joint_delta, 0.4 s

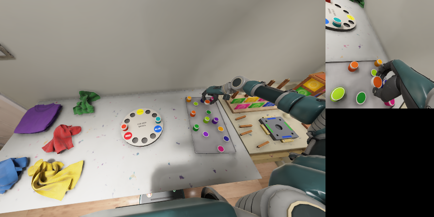R joints 80 68 -101 79 117 -40 -47, 574 -363 106, 1 -1 -100, 75 66 0, 29, tips 15 24 124, 24 69 125, 6 68 124, -10 40 58, -21 40 52. Torso joints 739. Base. Camera 127 -14 653, 61 -6 -79, -11 -99 0

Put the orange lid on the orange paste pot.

R556517421705169589971485t502516496i499490498m500493498r499501499l500500500 B500500500
